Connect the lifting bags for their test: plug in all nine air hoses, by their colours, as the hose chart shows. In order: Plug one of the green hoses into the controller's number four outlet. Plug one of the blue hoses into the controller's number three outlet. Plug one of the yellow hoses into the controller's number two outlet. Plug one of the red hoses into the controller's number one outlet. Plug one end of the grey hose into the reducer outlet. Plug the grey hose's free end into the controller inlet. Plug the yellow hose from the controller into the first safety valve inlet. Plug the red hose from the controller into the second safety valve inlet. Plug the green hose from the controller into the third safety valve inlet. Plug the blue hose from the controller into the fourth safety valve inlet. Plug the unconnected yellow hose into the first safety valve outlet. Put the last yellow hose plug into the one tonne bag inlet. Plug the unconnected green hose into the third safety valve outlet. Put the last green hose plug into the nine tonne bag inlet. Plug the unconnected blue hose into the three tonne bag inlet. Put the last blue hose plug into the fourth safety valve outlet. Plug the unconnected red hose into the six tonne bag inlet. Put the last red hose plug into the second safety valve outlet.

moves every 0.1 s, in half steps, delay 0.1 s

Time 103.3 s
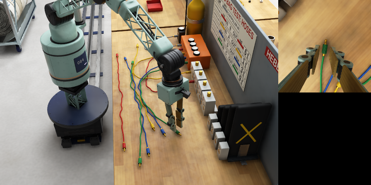C541 R527763495509599489422500438029e450632588

R500520500
R500512500
R500506500
hold
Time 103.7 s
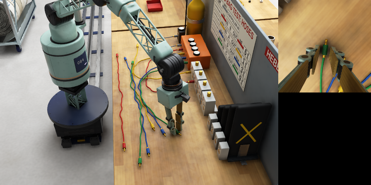C541 R527768495509599489422500438029e451634587

R500500500500500500472
hold
hold
hold
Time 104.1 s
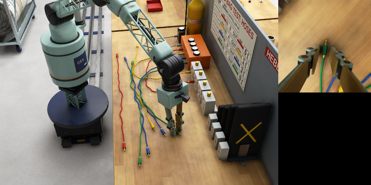C541 R527768495509599489422500438029e451634587

hold
hold
hold
hold
